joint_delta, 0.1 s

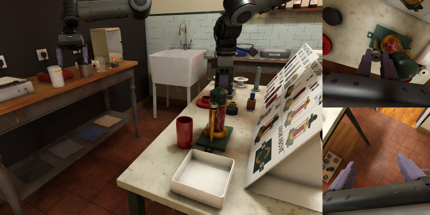R joints 29 -2 57 77 66 -101 22, 455 -474 250, 44 37 -82, 64 -77 0, 94. L joints 40 33 -81 94 -70 -41 61, 338 144 167, 0 0 -100, 98 19 0, 24. Torso joints 772. Base. Camera 1062 279 415, -80 -44 -40, -46 89 -4

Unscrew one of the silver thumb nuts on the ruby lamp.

R501500501499500501499500 L466494550493480477765494 B500500500
